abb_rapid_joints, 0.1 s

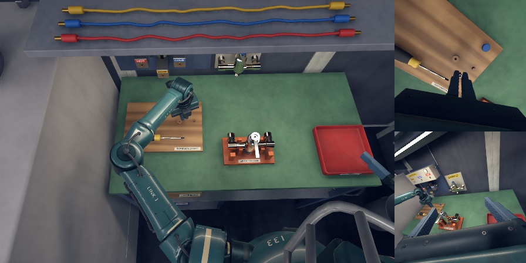R joints 36 57 9 144 -103 76 33, 393 -201 386, 79 54 -29, 53 -84 -12, 110. L joints 95 52 -105 74 -84 80 54, 539 375 88, 0 0 -100, 55 -83 0, 8. Torso joints 419. Base. Camera 88 240 994, 40 7 -91, 19 -98 1
T_ROB_R: MoveAbsJ [36.4,56.7,9.2,143.8,-102.6,76.1,32.9], vmax, fine, tool0;
T_ROB_R: g_MoveTo 110.0;
T_ROB_L: MoveAbsJ [94.8,52.3,-105.0,74.2,-84.2,79.9,54.5], vmax, fine, tool0;
T_ROB_L: g_MoveTo 7.7;
Set_torso [418.9];
Set_base [0.0,0.0,0.0];

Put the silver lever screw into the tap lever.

T_ROB_R: MoveAbsJ [36.3,56.7,9.2,143.7,-102.6,76.1,32.9], vmax, fine, tool0;
T_ROB_L: MoveAbsJ [97.3,51.4,-104.3,80.4,-84.2,82.2,68.2], vmax, fine, tool0;
T_ROB_L: g_MoveTo 5.7;
